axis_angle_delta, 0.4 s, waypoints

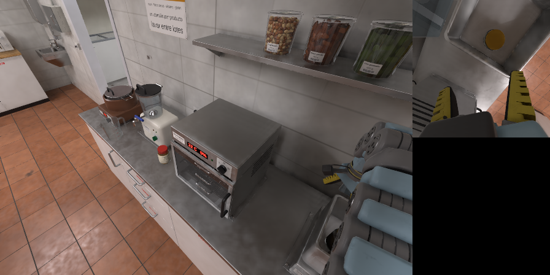R 673 377 356, 2 0 -100, 2 -100 0, 92. Base. Camera 225 84 898, 5 75 -66, 100 -6 0

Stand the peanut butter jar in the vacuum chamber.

position: -5.4 5.4 7.1; rotation: 0.00 0.03 1.00 19.2; gripper: 9.2
